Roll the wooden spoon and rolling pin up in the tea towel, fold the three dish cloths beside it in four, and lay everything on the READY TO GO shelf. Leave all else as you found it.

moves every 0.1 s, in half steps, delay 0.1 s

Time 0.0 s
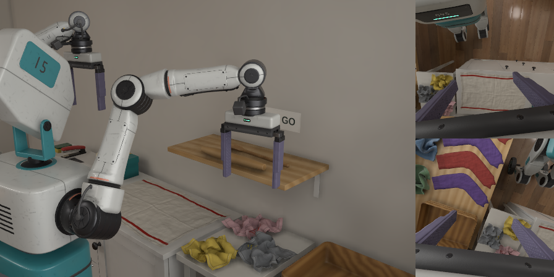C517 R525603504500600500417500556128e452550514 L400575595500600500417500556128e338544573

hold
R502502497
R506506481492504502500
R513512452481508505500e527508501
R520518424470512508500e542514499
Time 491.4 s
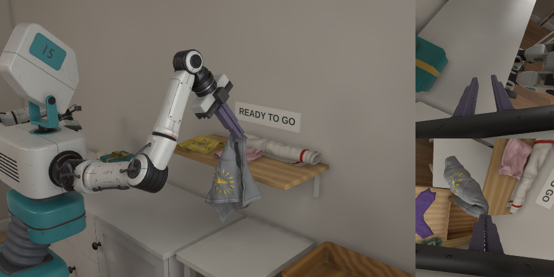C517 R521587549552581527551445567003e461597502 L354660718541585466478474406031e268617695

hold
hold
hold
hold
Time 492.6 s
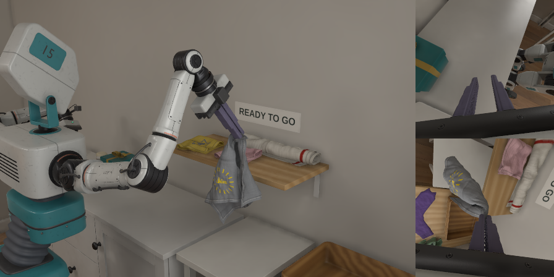C517 R521587549552581527551445567003e461597502 L354660718541585467478474406031e268617695

hold
hold
hold
hold
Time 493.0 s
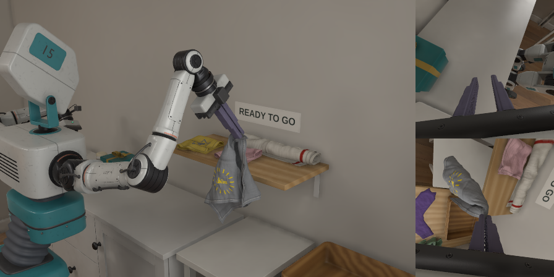C517 R521587549552581527551445567003e461597502 L354660718541585467478474406031e268617695

hold
hold
hold
hold
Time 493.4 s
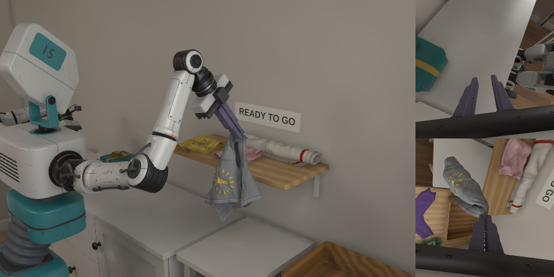C517 R521587549552581527551445567003e461597502 L354660718541585466478474406031e268617695

hold
hold
hold
hold
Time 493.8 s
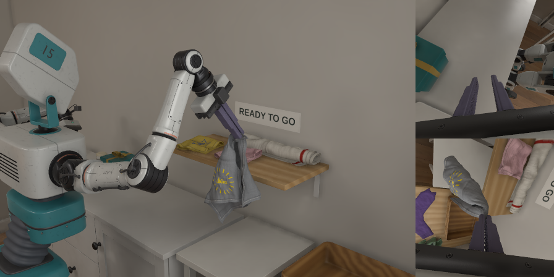C517 R521587549552581527551445567003e461597502 L354660718541585467478474406031e268617695

hold
hold
hold
hold
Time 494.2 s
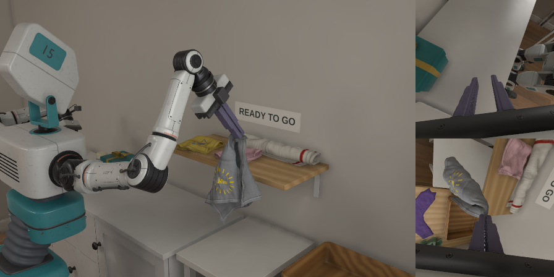C517 R521587549552581527551445567003e461597502 L354660718541585467478474406031e268617695

hold
hold
hold
hold
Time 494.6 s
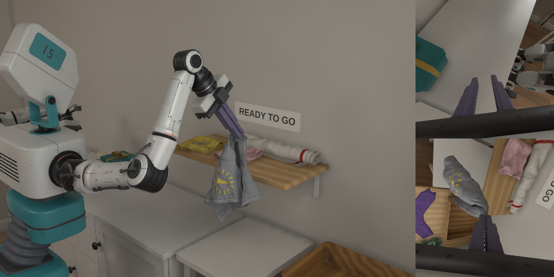C517 R521587549552581527551445567003e461597502 L354660718541585467478474406031e268617695

hold
hold
hold
hold
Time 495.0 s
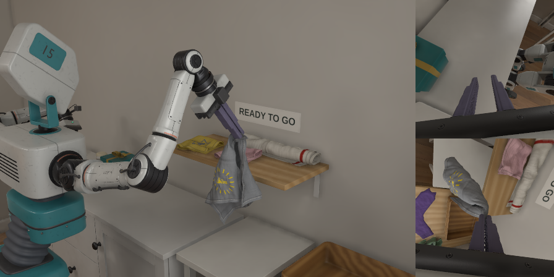C517 R521587549552581527551445567003e461597502 L354660718541585467478474406031e268617695

hold
hold
hold
hold
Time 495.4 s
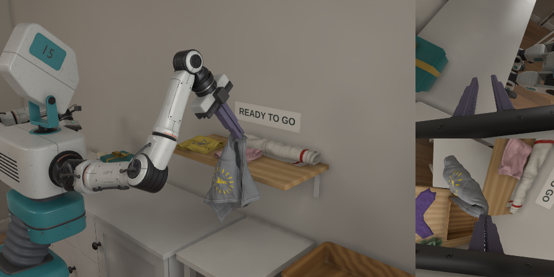C517 R521587549552581527551445567003e461597502 L354660718541585466478474406031e268617695

hold
hold
hold
hold
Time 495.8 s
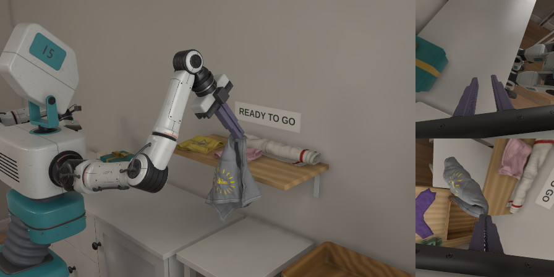C517 R521587549552581527551445567003e461597502 L354660718541585467478474406031e268617695

hold
hold
hold
hold
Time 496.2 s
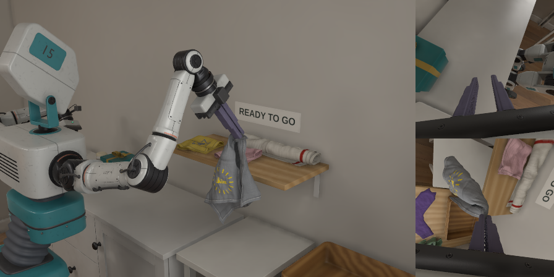C517 R521587549552581527551445567003e461597502 L354660718541585467478474406031e268617695

hold
hold
hold
hold
R496512502 L502500497501500498515
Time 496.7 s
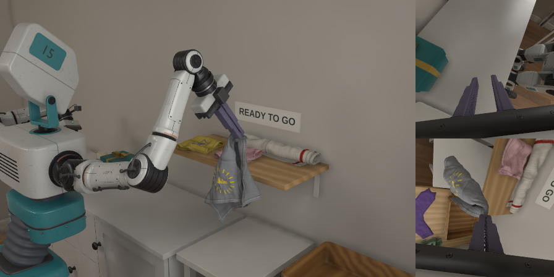C517 R521587549552581527551445567003e461597502 L354660718541585467478474406031e268617695

R492524507503500499500 L506500494499500497500
R489536512506500501500 L509500492499500497500
R483546518508500502500 L513500489500502496500
R477550524509500500500 L515498486501502494500
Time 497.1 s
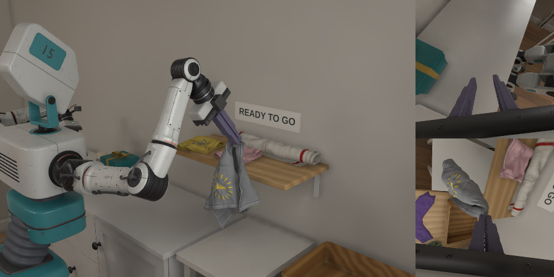C517 R519593551552580529551444565003e461602500 L355660716543584466477474406046e268616695

R470546529509502500500 L515498486502500492500
R466538531509504505500 L515498486500500491500
R461528535507504508500 L514500487500502493500
R457524540506506510500 L514500487500502496500
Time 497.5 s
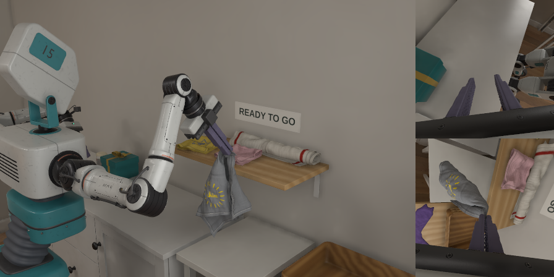C517 R513602557552579533553440560003e460611498 L359660713547582467475476406046e266616693

R452522544506506510500 L514498487500500496500
R448518546506506510500 L513498489501500494500
R445516547506506510500 L511498488501500494500
R443516551506506510500 L511500488501502494500
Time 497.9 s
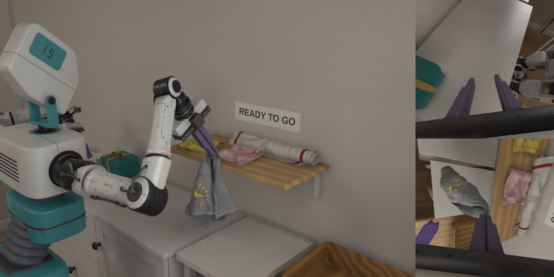C517 R502607567548581533560442555003e460611498 L362659711550580467474478406046e265616693

R444514553506506510500 L513500489501502494500
R444512553506506510500e512480516 L513498489500500496500
R445508552506506510500 L513498489500500496500
R446508550507506511500 L511498488501500494500
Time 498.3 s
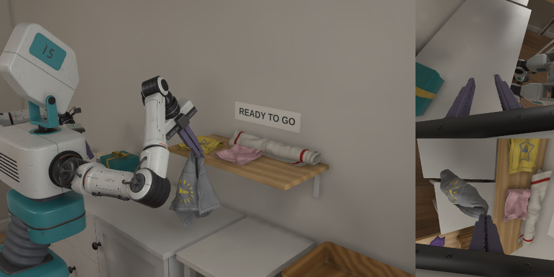C517 R490609578544583534567444549003e462606500 L364659708553578467472479406046e265615692

R446506550508508509500 L510498490500500493500
R447506548507508508500 L511498488500502493500
R449504549506508510500 L513500489
R450504552506508510500 L513500489500500496500
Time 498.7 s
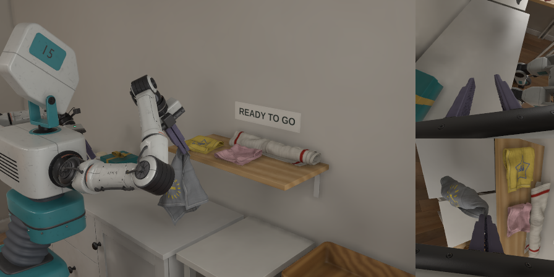C517 R478611589541584536573447542003e464600505 L367659706556576467470481406046e264615691

R449502549506510510500 L513498489501500494500
R449502549507510511500e503458532 L510500490501502494500
R449502549507508511500 L510500490501502494500
R448502551506508510500 L510498490500500496500
